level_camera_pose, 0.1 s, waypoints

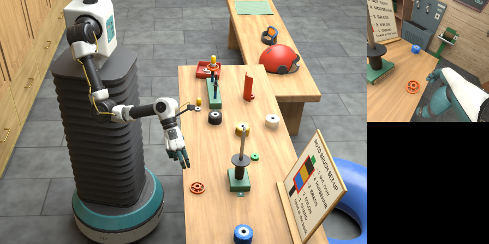R 7 1147 1265, 26 96 -2, 14 -6 -99, 73, tips 15 3 125, 23 91 126, 6 91 125, -10 40 66, -21 39 59. Base. Camera 2152, 0 61 80, 100 0 0
R502787566526596498514494401073t500500500i500500500m500500500r500500500l500500500 B500500500

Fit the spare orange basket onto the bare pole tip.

R507790562519598499520495402073m500501500r500500499l501500499 B500500499
